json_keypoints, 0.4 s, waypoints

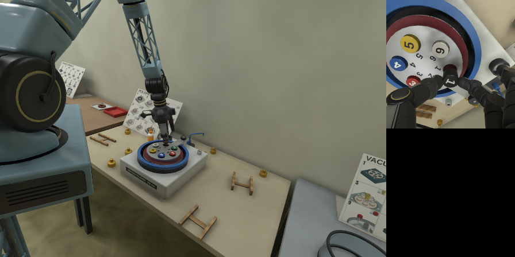R 545 333 171, 22 -8 -97, 45 89 3, 25, tips 0 -25 175, 30 95 176, 0 23 177, -30 95 177. Base. Camera 162 -456 630, 52 75 -41, 85 -51 13
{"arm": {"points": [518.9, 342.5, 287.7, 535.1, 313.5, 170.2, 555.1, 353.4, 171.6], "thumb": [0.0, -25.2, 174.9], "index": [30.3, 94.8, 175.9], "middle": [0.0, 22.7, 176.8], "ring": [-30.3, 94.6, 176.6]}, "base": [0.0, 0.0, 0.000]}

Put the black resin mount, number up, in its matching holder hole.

{"arm": {"points": [518.7, 342.1, 267.7, 538.5, 319.8, 150.4, 551.7, 347.0, 151.4], "thumb": [0.0, -4.8, 166.6], "middle": [0.0, -9.3, 162.7], "ring": [-30.3, 94.5, 176.7]}, "base": [0.0, 0.0, 0.001]}
